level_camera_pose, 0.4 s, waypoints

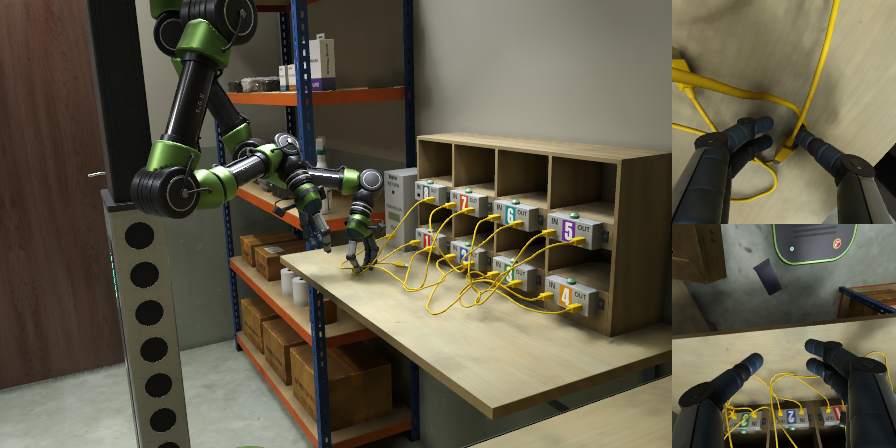R -53 377 1377, 24 96 11, -41 0 91, 46, tips 0 -31 145, 12 31 147, -12 32 146. L 53 515 1617, 7 100 -4, -65 1 -76, 22, tips 0 20 145, 12 -19 146, -12 -19 146. Base. Camera 1402, -1 23 97, 100 5 0
R487594594524596511459500591046t500500500i500500500m500500500 L513629654507600496435501424022t500500500i500500500m500500500 B500500500

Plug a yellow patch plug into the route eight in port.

Ri500501500 L511629656506600496435501424023t500501500
